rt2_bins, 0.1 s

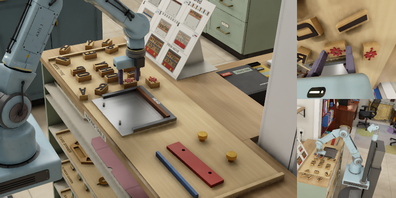R 524 51 34, -1 0 -100, 100 -4 -1, 50. Camera -199 -1320 860, 43 75 -51, 88 -48 3

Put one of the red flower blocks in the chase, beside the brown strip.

0 128 128 128 128 128 128 112
